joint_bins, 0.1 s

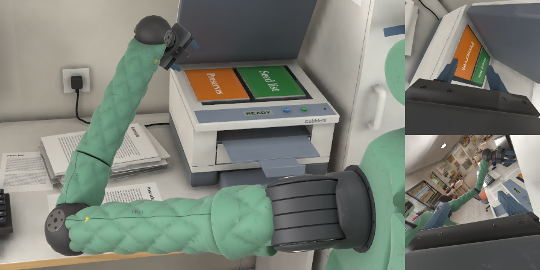R joints 49 32 -5 128 -63 75 14, 551 -146 501, -6 99 -12, 91 0 -42, 110. L joints 50 49 -20 112 -107 76 67, 821 317 342, 64 -51 -57, 14 -65 74, 65. Torso joints 599. Camera -831 649 1044, 85 -20 -49, -21 -98 4

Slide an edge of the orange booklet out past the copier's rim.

128 128 128 128 128 128 128 255 132 120 123 120 130 130 132 151 128
